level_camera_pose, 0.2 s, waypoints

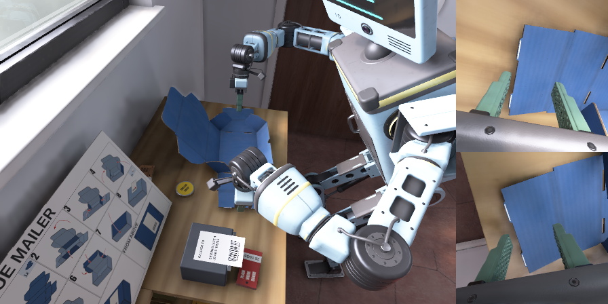R 75 682 981, 0 96 -27, -2 -27 -96, 54. L 66 682 506, -1 96 26, 3 -26 96, 54. Base. Camera 719, 3 70 72, 100 -4 0
R519671495500596473498473404054 L517670377499596526503474596054 B500500500

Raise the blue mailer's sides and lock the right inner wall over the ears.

R518673494500595469498469405054 L516673377500595532503468595054
